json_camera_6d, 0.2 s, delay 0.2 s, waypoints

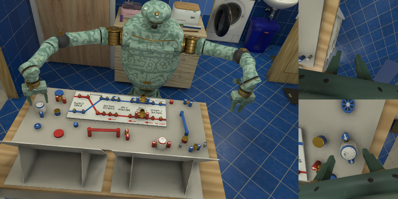R -594 11 1292, -10 73 68, -93 18 -33, 69. L 465 56 1291, -10 72 69, 99 1 13, 34. Base. Camera 1045, 11 -72 -68
{"right": {"position": [-0.594, 0.011, 1.292], "rotation": [0.360, 0.664, -0.656, -0.928, 0.181, -0.327], "gripper": 0.069}, "left": {"position": [0.465, 0.056, 1.291], "rotation": [-0.081, -0.696, 0.714, 0.992, 0.015, 0.127], "gripper": 0.034}, "base": [0.000, 0.000, 0.000]}

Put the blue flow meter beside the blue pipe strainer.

{"right": {"position": [-0.601, 0.036, 1.319], "rotation": [0.360, 0.666, -0.654, -0.928, 0.181, -0.327], "gripper": 0.069}, "left": {"position": [0.465, 0.056, 1.291], "rotation": [-0.081, -0.696, 0.713, 0.992, 0.015, 0.127], "gripper": 0.034}, "base": [0.000, 0.001, 0.000]}
